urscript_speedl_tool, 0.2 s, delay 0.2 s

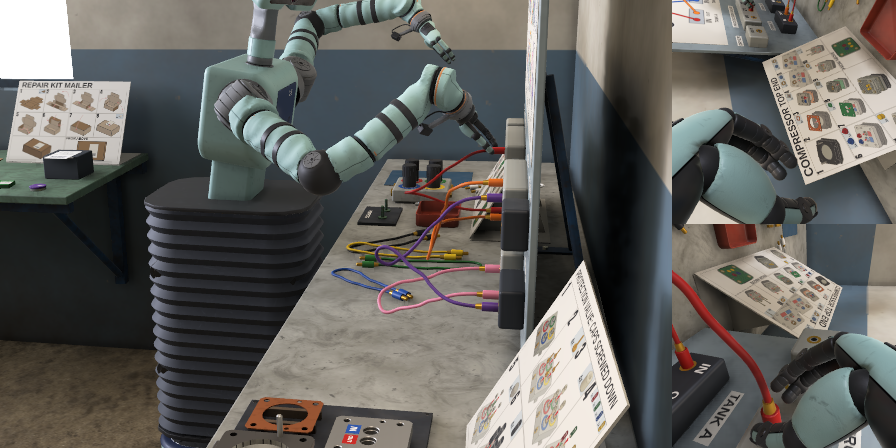R 317 384 1886, 64 76 -12, 18 0 98, 28, tips 12 19 104, 18 59 105, 3 60 105. L 310 272 2602, 61 79 10, -16 0 99, 27, tips 13 -19 104, 18 -59 105, 3 -59 105. Base. Camera 659, 0 28 96, 100 2 0

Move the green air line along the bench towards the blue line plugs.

speedl(in_tool([0.006, -0.015, -0.060, 0.37, 0.00, 0.45]), a=5) # right
rq_move(167) # right
set_thumb([0.000, 0.000, 0.000]) # right
set_index([0.000, 0.000, 0.000]) # right
set_middle([0.000, 0.000, 0.000]) # right
speedl(in_tool([0.000, 0.000, 0.000, 0.00, 0.00, 0.00]), a=5) # left
rq_move(169) # left
set_thumb([0.000, 0.000, 0.000]) # left
set_index([0.000, 0.000, 0.000]) # left
set_middle([0.000, 0.000, 0.000]) # left
set_base([0.000, 0.000, 0.00])
